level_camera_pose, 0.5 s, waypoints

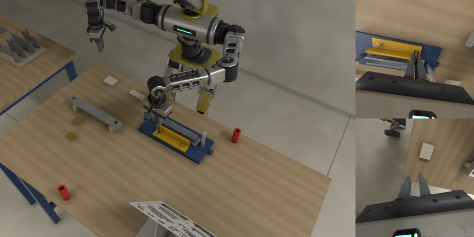R -362 948 1233, 0 100 0, -11 0 -99, 20. L -68 1009 817, 0 100 0, -81 0 58, 5. Base. Camera 1119, 1 77 64, 100 -1 0
R409737558500600500489500401020 L483752454500600500419500558005 B500500500

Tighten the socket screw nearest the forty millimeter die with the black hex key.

R409737558501600500489500401020 L483751454500600500412500547000
